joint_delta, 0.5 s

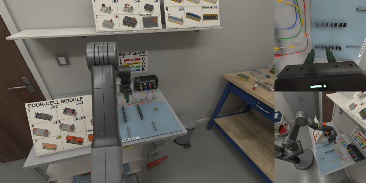R joints 16 49 67 0 63 75, 614 -230 122, 0 0 -100, -100 3 0, 38. Torso joints 523. Base. Camera -86 -34 711, 75 -30 -58, -37 -93 0

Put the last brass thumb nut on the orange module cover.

R619546459498497101500 B500500500
